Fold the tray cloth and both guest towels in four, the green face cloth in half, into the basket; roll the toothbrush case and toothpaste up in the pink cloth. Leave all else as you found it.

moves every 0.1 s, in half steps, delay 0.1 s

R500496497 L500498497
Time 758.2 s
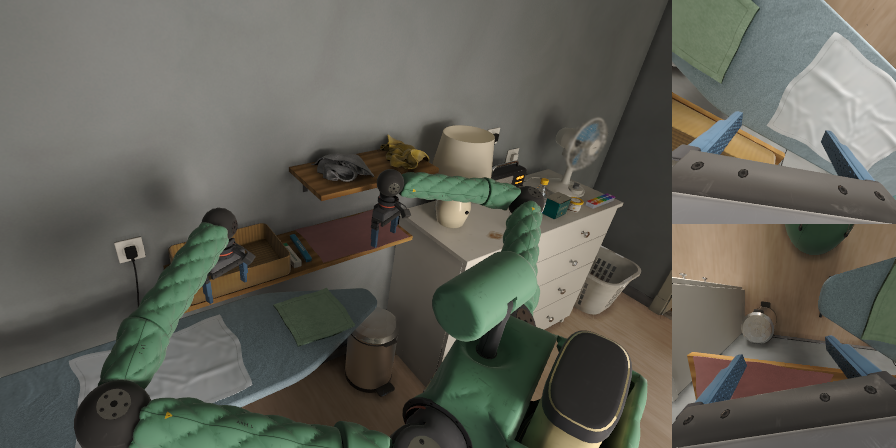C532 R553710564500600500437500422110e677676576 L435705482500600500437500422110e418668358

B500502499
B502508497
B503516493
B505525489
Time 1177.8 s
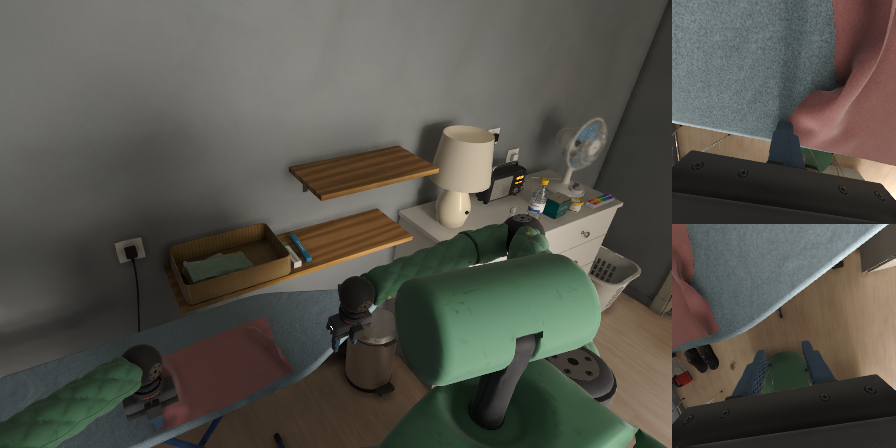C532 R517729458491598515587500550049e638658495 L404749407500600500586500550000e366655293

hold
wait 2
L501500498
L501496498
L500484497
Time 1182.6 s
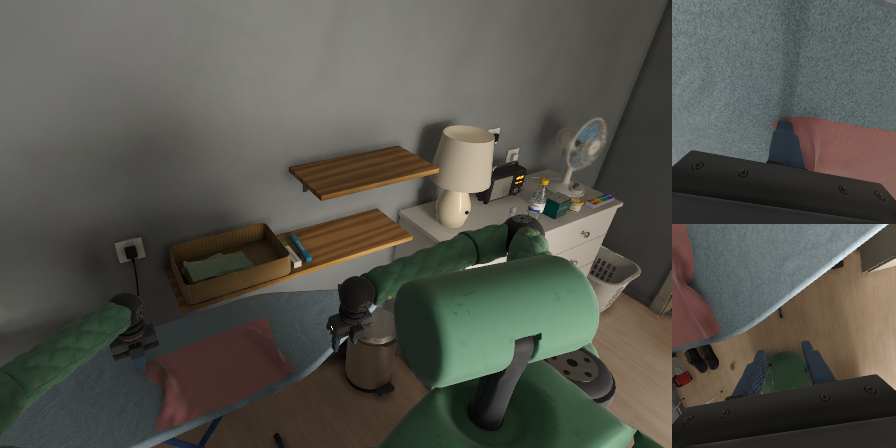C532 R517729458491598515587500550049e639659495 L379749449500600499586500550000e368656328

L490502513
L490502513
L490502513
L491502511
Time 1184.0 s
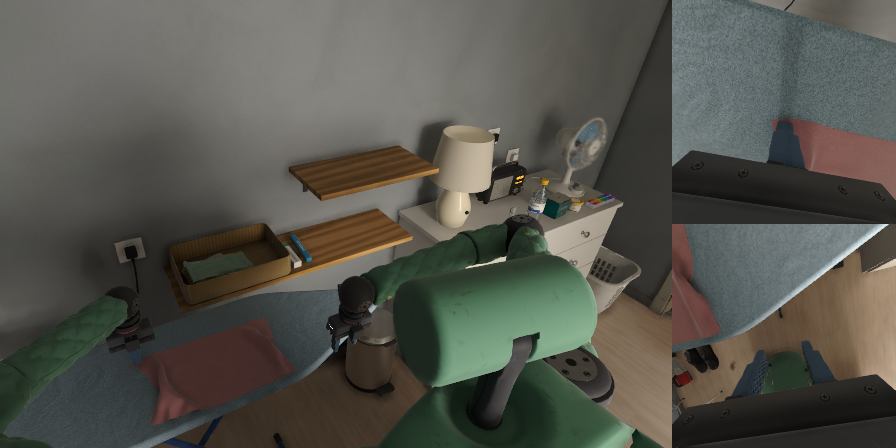C532 R517729458491598515587500550049e639659495 L374748454500600499586501550000e368657332

L507462501502500501510e503486510
L520462511506500502506e503490515
L535470520509500505505e503496518
L549466534514500508500
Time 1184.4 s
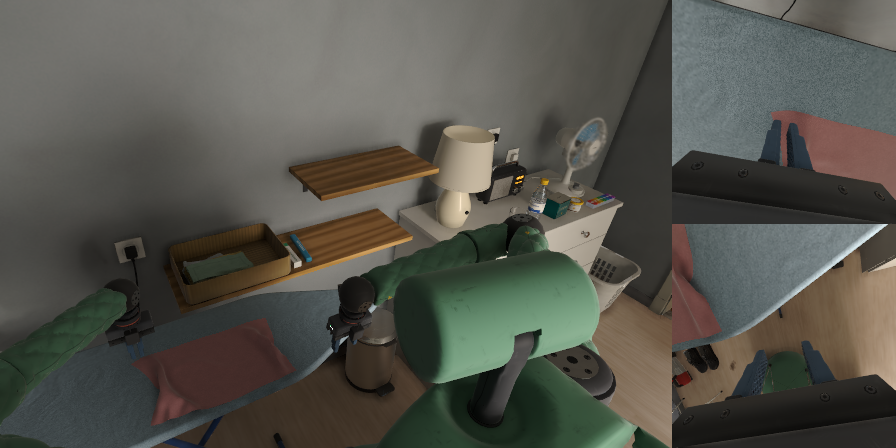C532 R518730458491598515587500550049e639658495 L376741455499600502586500550010e368653331

L563472543518500512506
L574470549521500512500
L575472547521500512505
L574472549523500513500e511496547
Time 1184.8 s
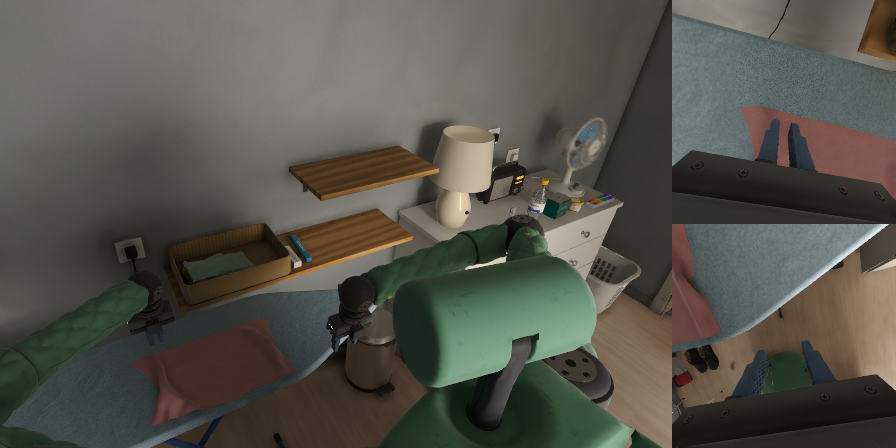C532 R517729458491598515587500550049e639659495 L389735464491599514586500550014e369651334

L575472550523500513505
L575472550521500512500
L577476548521500512506
L574474549521500512500
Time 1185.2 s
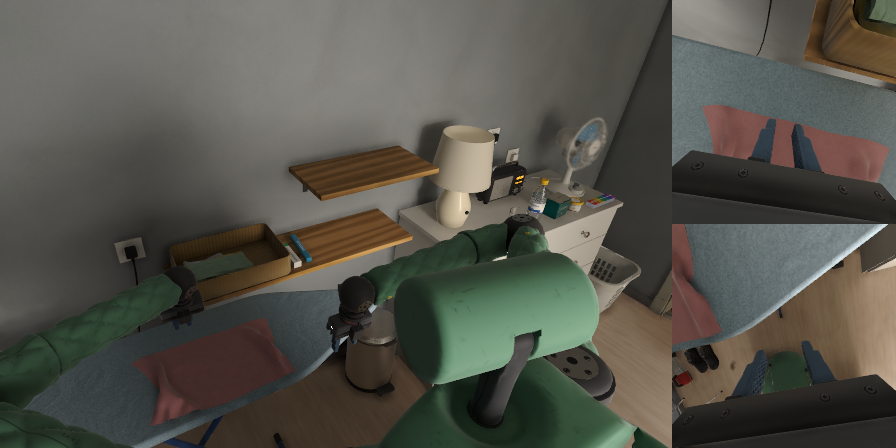C532 R518729458491598515587500550049e638658495 L404730474482594530586500551024e371650342

L574476549521500512508e521504563
L574482551521500512500e525504568
L570490553520500513508
L572496555520500513500
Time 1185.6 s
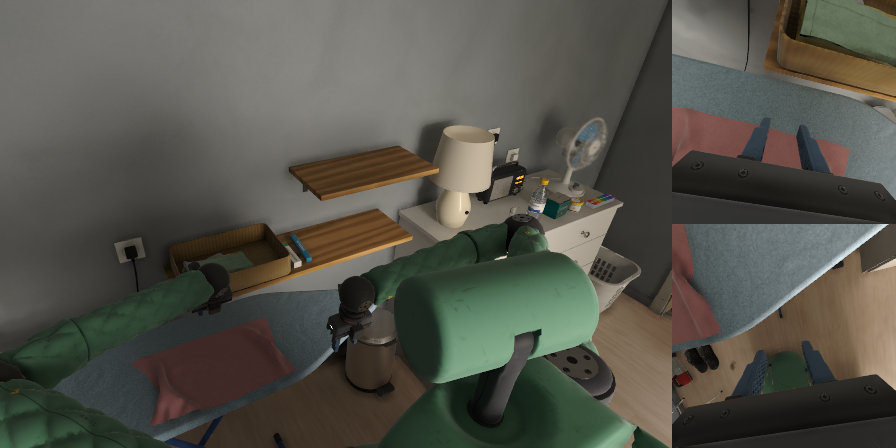C532 R518729458491598515587500550049e638658495 L420725486474586544586500551038e375650353

L572498555521500512508
L572500555521500512500
L572500555520500511508
L570498553520500511500
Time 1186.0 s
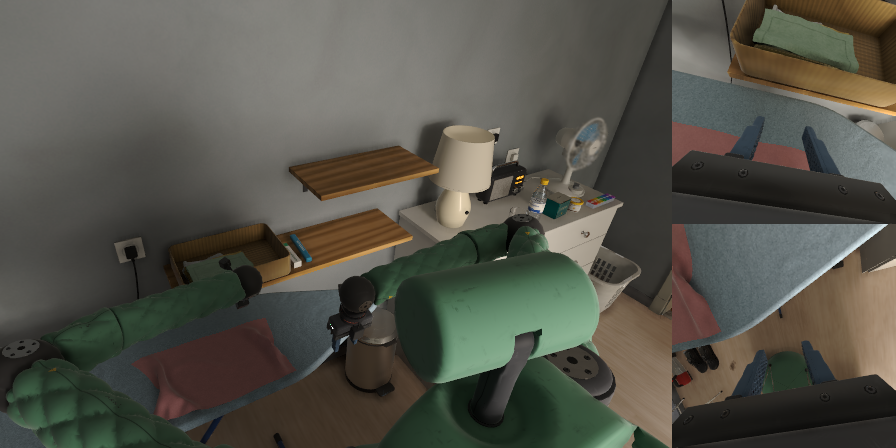C532 R518729458491598515587500550049e639658495 L438726500466574557586500551061e384655371

L570498553521500512509e550524575
L571500552520502513500
L571498552518502512508
L570498553520500511500
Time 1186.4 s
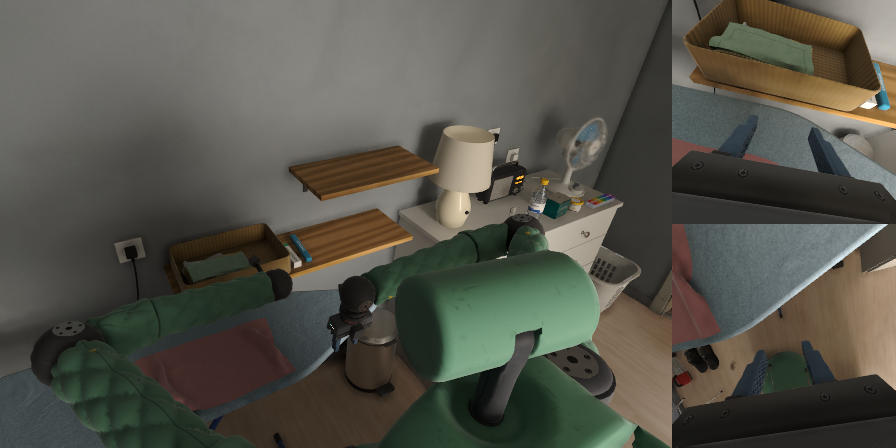C532 R518729458491598515587500550049e638658495 L453726512460562568586501550078e394659386

L569498552520500511508
L567500551520500511500
L565498550520500511500
L554502548515500510500e564522558
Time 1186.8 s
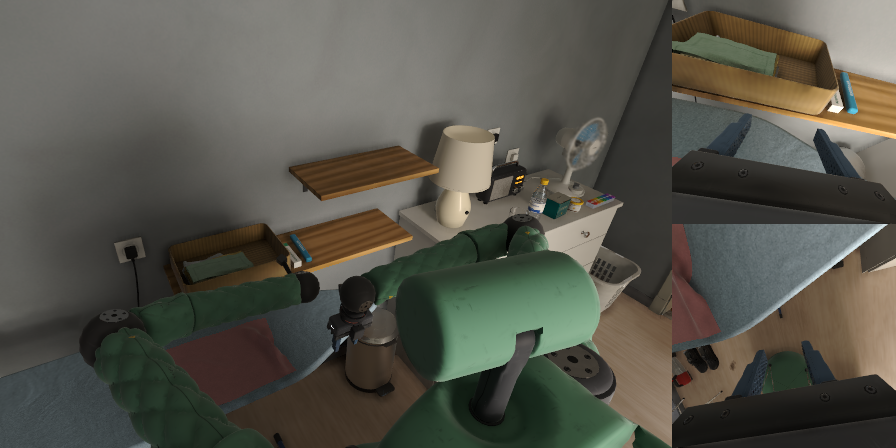C532 R518730458491598515587500550049e638658495 L468726524455548575586500551087e407665400

L544506545514500508500
L534508545511500506500
L528510542509500505503
L525512543508502503500
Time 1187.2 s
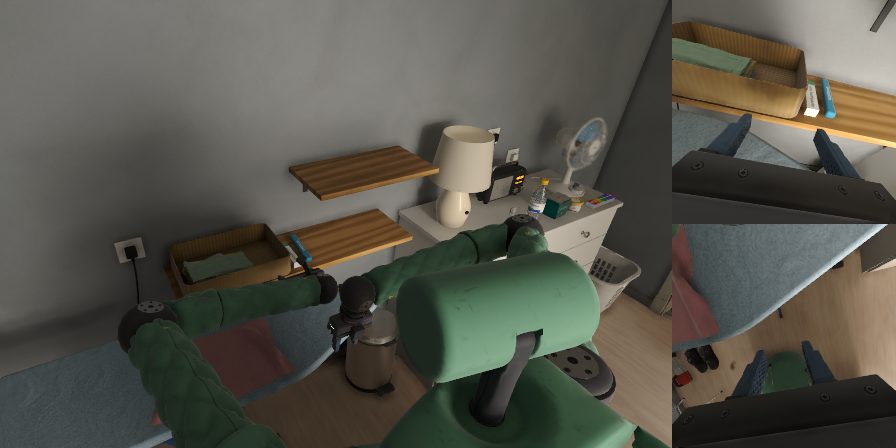C532 R518729458491598515587500550049e638658495 L477728534453540579586501551087e415668407

L523512541508502503500
L523512541508500503500
L523512541508500503500
L525512543508500503500
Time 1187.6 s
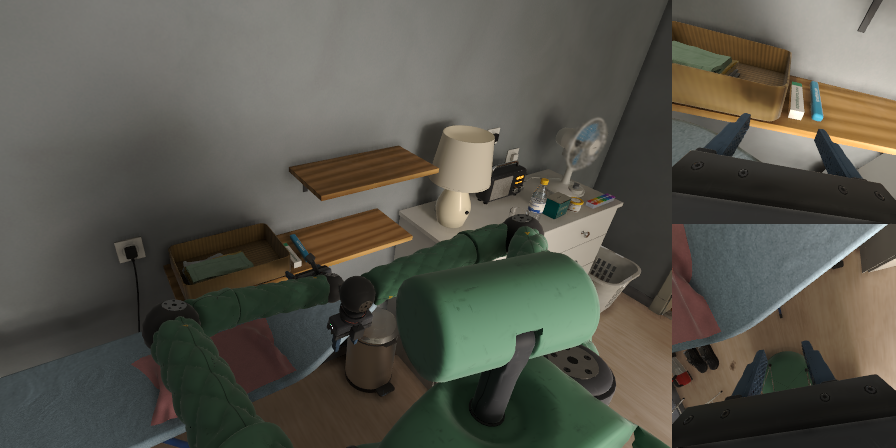C532 R518729458491598515587500550049e638658495 L482731544452534581586500551090e424672413

L523512541509500505500
L520512536506500505500e556524526
L518510532505500504500e551516523
L514502521504500501500
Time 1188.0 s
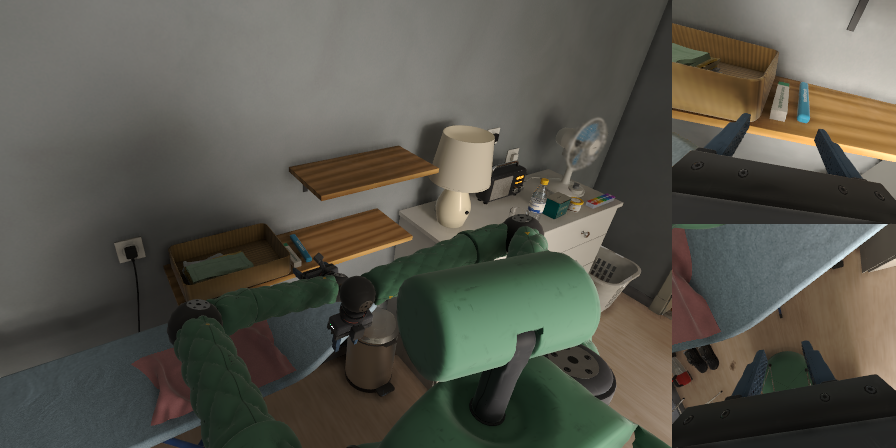C532 R518729458491598515587500550049e638658495 L487735553451528583586501551090e434676418

L507502511504500501500
hold
hold
hold
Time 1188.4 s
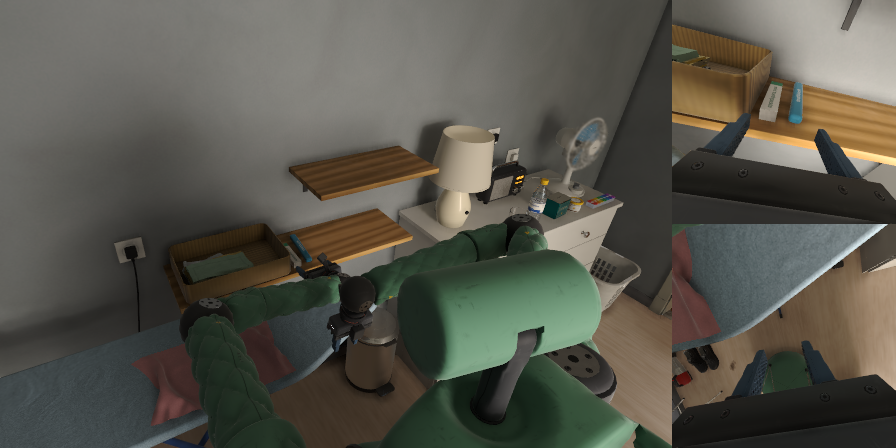C532 R518729458491598515587500550049e638658495 L489736557451525583586500551090e439677420

L500496497
hold
L498496496
hold
hold
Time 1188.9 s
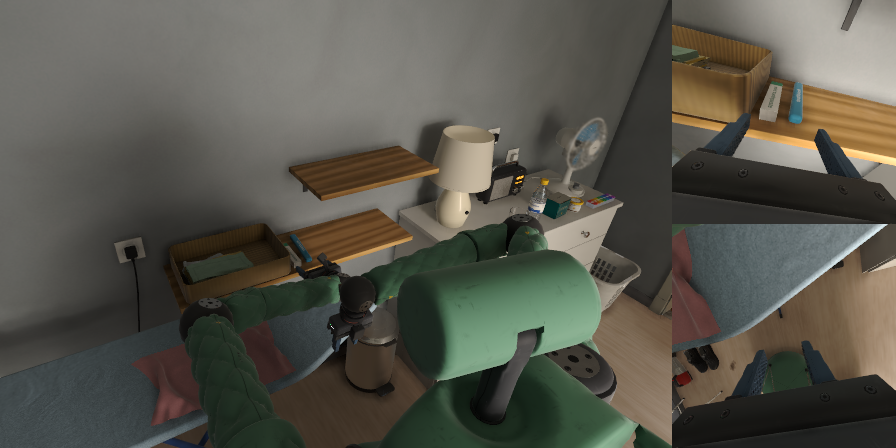C532 R518729458491598515587500550049e638658495 L489736557451525583586500551090e438677420

hold
L498496499
L496496502
L491498508
L489500514
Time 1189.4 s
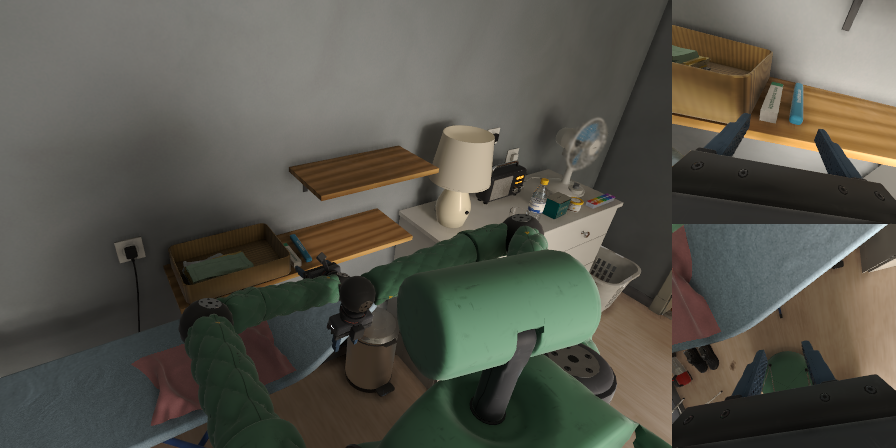C532 R518729458491598515587500550049e638658495 L488736557451525583586500551090e438677420

L488500518
L484500520498502499500
L484500520
L486500517
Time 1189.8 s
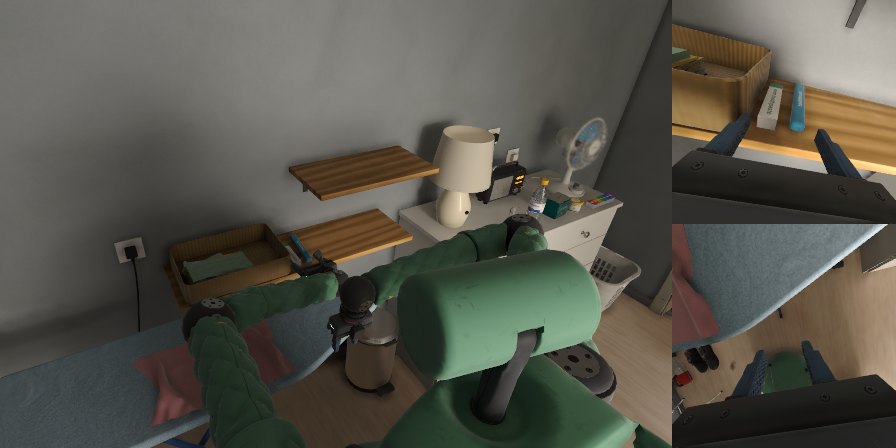C532 R518730458491598515587500550049e638658495 L485737562452526583587500550090e440678421

L493500509
L496498502
L498496499
hold
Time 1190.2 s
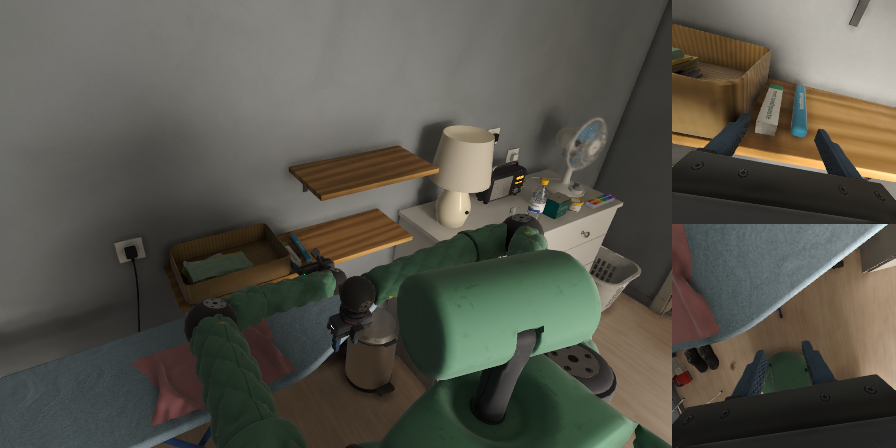C532 R518729458491598515587500550049e638658495 L484738565452526583587500550090e441678421

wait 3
L498496499
L496498502
L496498505
L495500506
L494500508
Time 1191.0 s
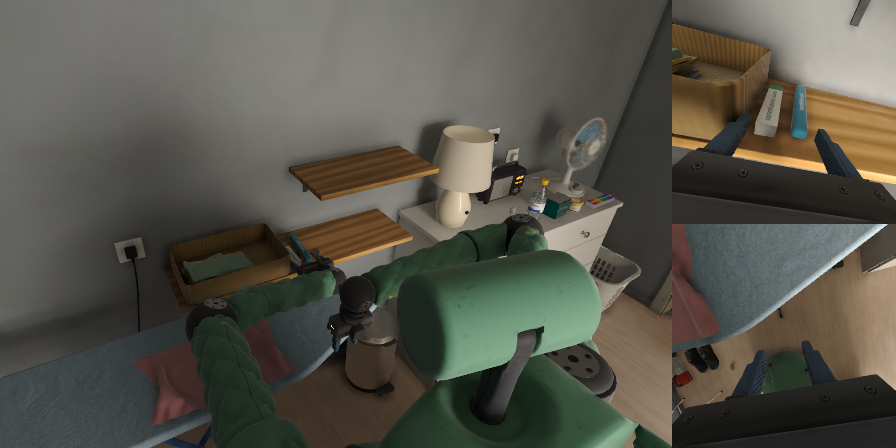C532 R518729458491598515587500550049e638658495 L483738565452526583587500550090e442678422

L491500508
L493500509
L491500508
L499496494
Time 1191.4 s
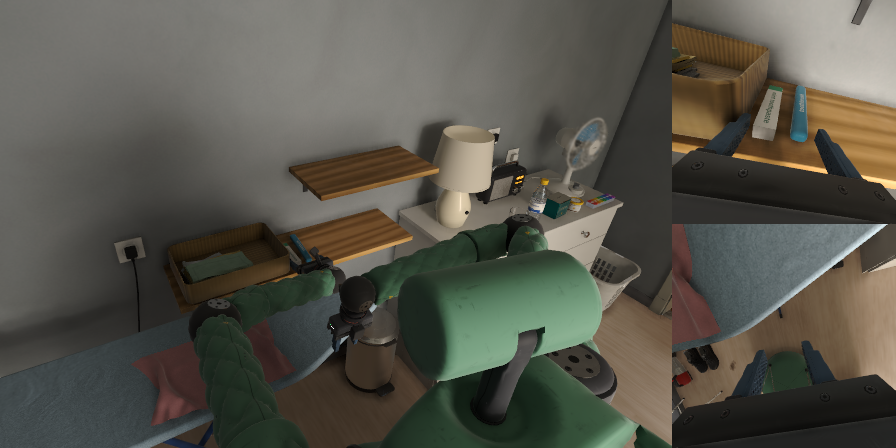C532 R518729458491598515587500550049e638658495 L482738567451526583586500551090e443679422

hold
hold
hold
hold
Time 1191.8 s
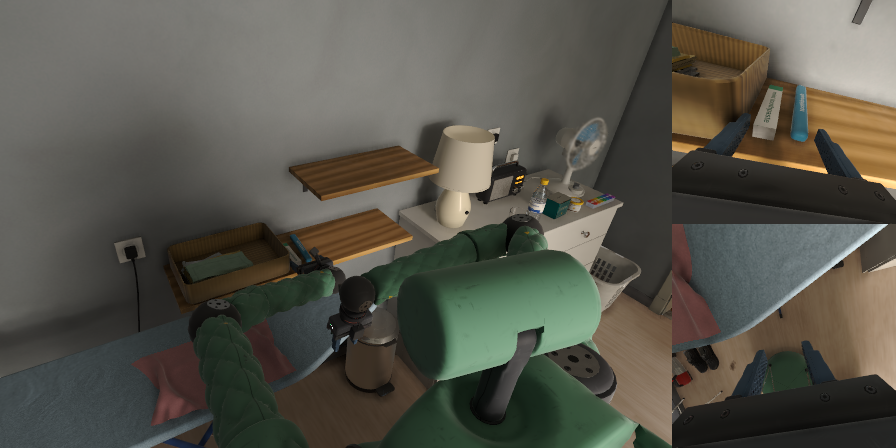C532 R518730459491598515587500550049e638658495 L482739567451526583586500550090e443679422

hold
L500496497
L504496498502500501500
L507496501
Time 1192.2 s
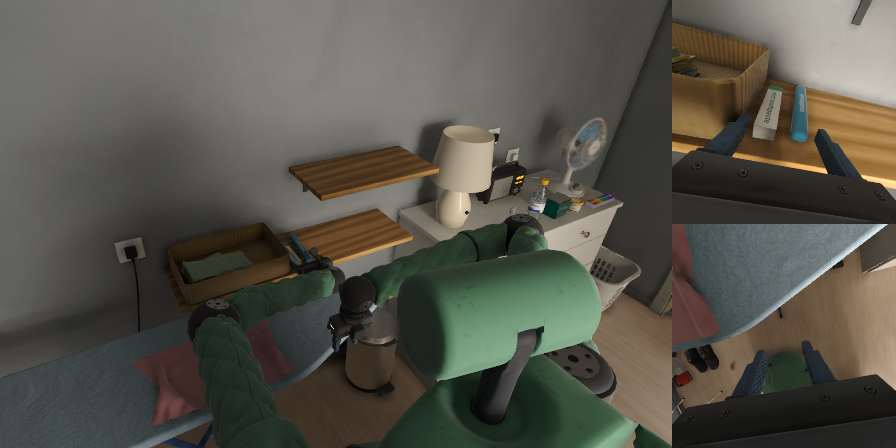C532 R518729458491598515587500550049e638658495 L482738567452526583586500550090e442679422

L510496503
L509496502
hold
hold
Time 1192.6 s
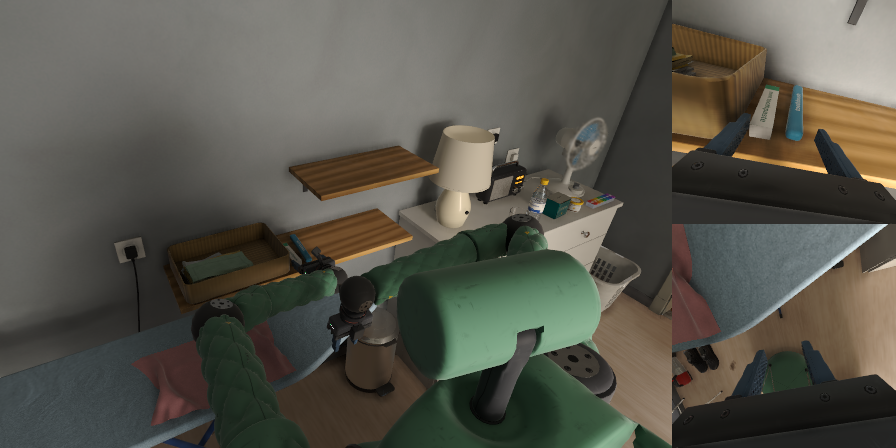C532 R518730458491598515587500550049e638658495 L484738568451526584586500550090e444679423

L494496495
L491496495
L490498500
L493498505
